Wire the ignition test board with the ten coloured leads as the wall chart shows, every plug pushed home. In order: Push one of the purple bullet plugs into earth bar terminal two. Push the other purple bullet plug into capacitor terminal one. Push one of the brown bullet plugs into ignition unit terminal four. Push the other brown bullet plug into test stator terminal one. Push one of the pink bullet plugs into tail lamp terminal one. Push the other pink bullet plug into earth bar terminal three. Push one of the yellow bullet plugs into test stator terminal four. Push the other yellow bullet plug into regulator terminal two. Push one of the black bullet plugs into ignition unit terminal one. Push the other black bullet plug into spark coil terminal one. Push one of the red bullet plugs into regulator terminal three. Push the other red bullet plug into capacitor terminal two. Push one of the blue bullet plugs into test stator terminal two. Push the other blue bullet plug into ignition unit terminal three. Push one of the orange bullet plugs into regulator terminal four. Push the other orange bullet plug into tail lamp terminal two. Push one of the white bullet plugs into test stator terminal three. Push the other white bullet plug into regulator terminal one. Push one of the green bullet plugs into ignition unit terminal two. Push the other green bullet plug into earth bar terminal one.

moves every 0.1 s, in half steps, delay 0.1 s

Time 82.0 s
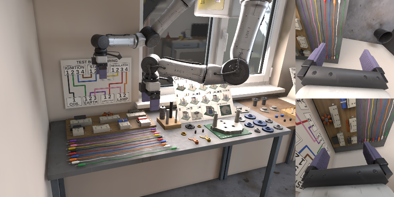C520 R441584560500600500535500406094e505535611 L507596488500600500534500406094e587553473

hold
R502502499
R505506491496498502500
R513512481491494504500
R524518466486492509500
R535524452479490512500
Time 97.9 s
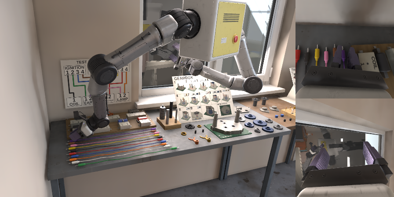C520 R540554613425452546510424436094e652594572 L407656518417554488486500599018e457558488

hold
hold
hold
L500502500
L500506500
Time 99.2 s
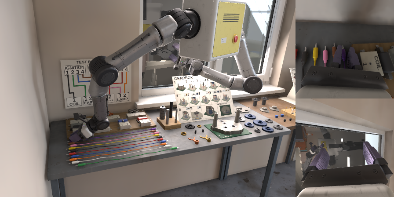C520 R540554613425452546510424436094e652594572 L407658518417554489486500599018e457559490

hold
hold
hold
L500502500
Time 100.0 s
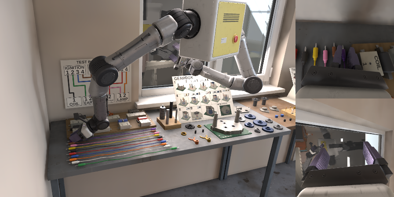C520 R540554613425452546510424436094e652594572 L407658518417554488486500599016e457559490

hold
hold
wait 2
L503482501501496497500
L507458505501492493500
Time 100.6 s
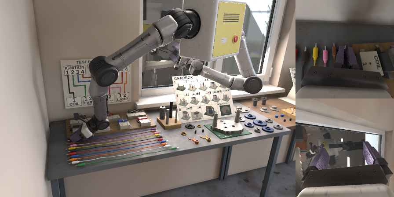C520 R540554613425452546510424436094e652594572 L407658518417554488486500599009e457559489

L511432510504482485500
L517422512505474478500
L520428515509466472500
L521442516511462468500
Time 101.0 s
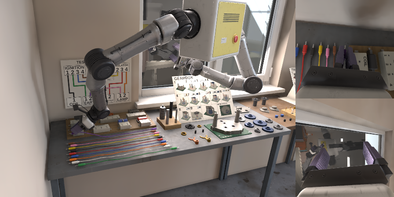C520 R540554613425452546510424436094e652594572 L410646520425563481475500597009e454549483

L521458516515460466500
L520470515517458465500
L518474514518458469500
L518476514521458470500
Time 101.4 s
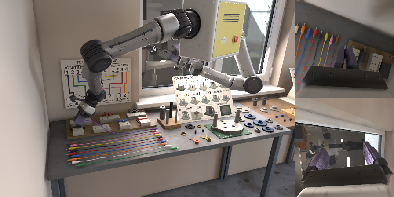C520 R540554613425452546510424436094e652594572 L414636523449581470448499586009e452542480

L519480513524460471500
L522486509527460474500
L526490508528460475500
L528494509529460477500
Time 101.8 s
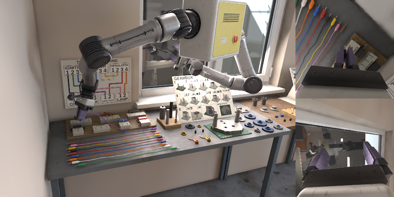C520 R540554613425452546510424436094e652594572 L418632525476593474425499566009e452538478

L527496509531460481500e507482477
L527498509532458483500e507482477
L528498509532460484500
L530500508534460488500
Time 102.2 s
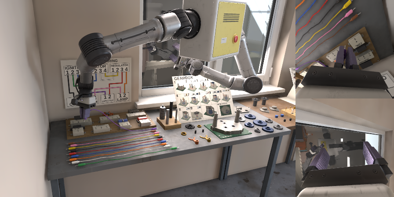C520 R540554613425452546510424436094e652594572 L424631527495600491409499541009e454535473

L532500507536460492500
L535500508537460494500
L535500508538460495500
L535502508537460498500
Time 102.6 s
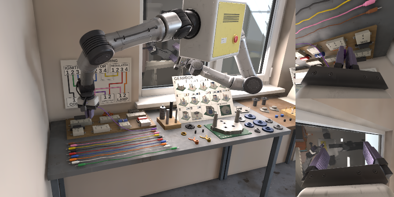C520 R540554613425452546510424436094e652594572 L431631529501599517401499512009e457531466

L536508505534460502500
L537518507533460504500
L533530513529468506500
L529540519524476504500
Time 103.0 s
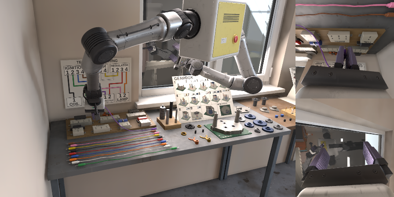C520 R540554613425452546510424436094e652594572 L438632530492591540402499482009e461530460

L521546525519480502500
L510546531512484503500
L502542537508490503500
L493526537
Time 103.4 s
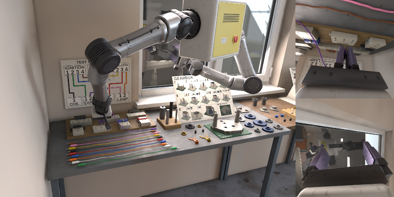C520 R540554613425452546510424436094e652594572 L443642536483584551405500468009e464540461

L489512528
L493502512
hold
hold
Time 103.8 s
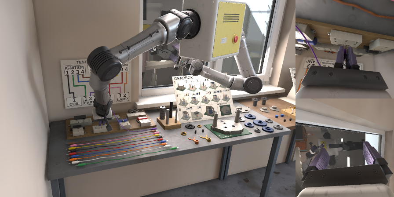C520 R540554613425452546510424436094e652594572 L441645541481583552406500466009e464546464

hold
hold
hold
hold
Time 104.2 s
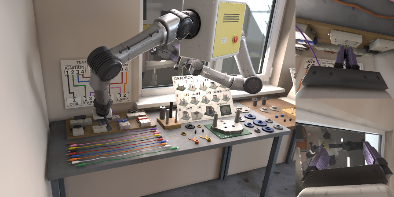C520 R540554613425452546510424436094e652594572 L442645541481584552406500466009e464546464

hold
hold
hold
L500506500
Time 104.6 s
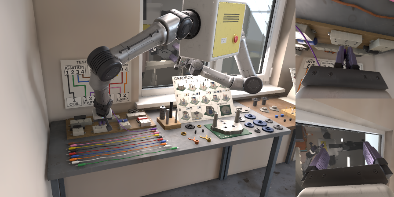C520 R540554613425452546510424436094e652594572 L442645541481584552406500466009e464546464

L500510500
L500512500
L500510500
L500510500
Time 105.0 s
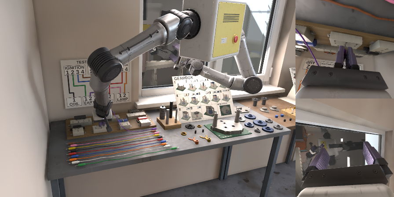C520 R540554613425452546510424436094e652594572 L441647541481583552406500466009e464547465

L500508500
hold
hold
hold
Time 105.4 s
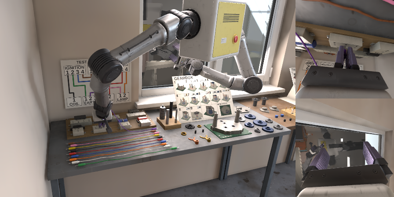C520 R540554613425452546510424436094e652594572 L441648541481583552406500466009e464548465

hold
hold
L501508497
L504514498
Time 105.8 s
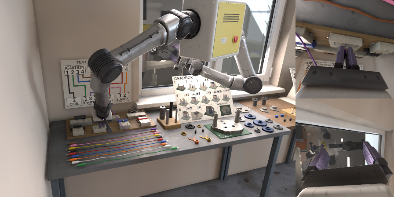C520 R540554613425452546510424436094e652594572 L441648541481583552406500466009e464548465

L505518497
L505516497
L505520497
L505522497
